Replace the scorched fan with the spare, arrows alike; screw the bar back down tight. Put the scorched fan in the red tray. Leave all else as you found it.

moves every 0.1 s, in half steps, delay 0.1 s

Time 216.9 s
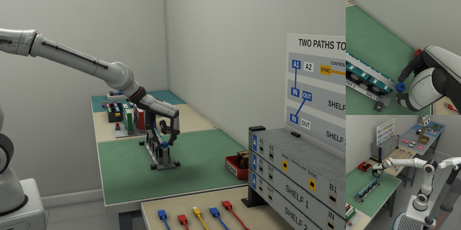C514 R486605565504600501597496524011t509543677i533588678m509563599r486559588l469558580e360507526

Rt499509500i502491499
Rt507511499i496489497
Rt510512499i494488497
Rt510507500i495492498
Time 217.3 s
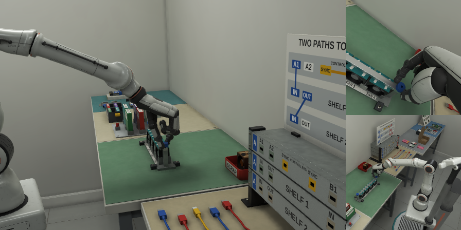C514 R486605565504600501597496524000t505553677i538579677m509563599r486559588l469558580e360507526

Rt510506499
Rt511506499i494493497
Rt513506498i494493496
Rt514507498i493493496
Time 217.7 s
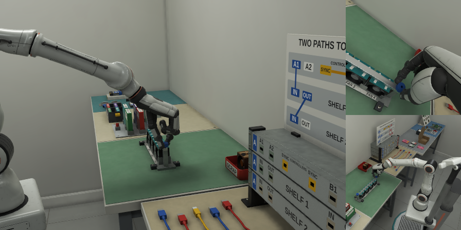C514 R486605565504600501597496524000t506552676i534580678m509563599r486559588l469558580e360507526

Rt516507498i493493497
Rt517508498i493492497
Rt517509498i494491497
Rt517510497
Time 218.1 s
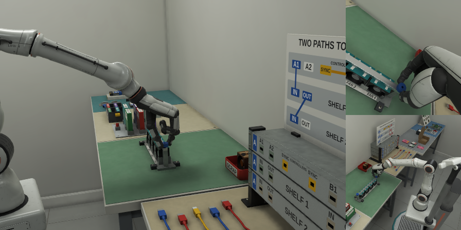C514 R487605565504600501597496525005t510548676i525585678m509563599r486559588l469558580e360507526

Rt511509498i500490497
Rt510501499i500498498
Rt509494501i499505500
Rt509494501i499505500
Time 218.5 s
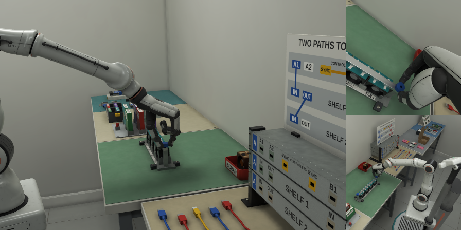C514 R487605564504600501597496524009t515545676i523587678m509563599r486559588l469558580e360507526

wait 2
Rt500499500i500501500
Rt500499500i500501500
Rt501500500m500500502r500500501l500499501
Rt501500500i499501500m500500503r500500503l500500502
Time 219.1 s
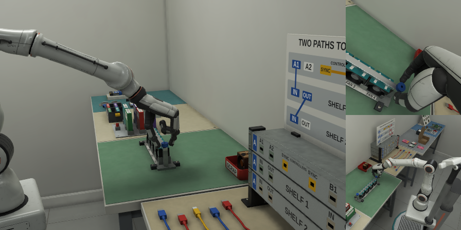C514 R486605565504600501597496524015t521541676i522591678m509563599r486559589l469558580e360507526

Rm499500503l500500502
Rt500497500i499503500m499500503r500500503l500500502
R498492499t500493500i500507500r500499502
R500482500m500499502l501499501
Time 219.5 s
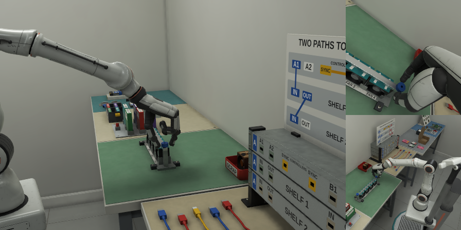C514 R486605565504600501597496524020t522538677i522595678m509563604r486558592l469557582e359507526

R500458500t500496500r500499501l501499501
R497442510i499502500m500499502
R488448544l501499501
R479466577
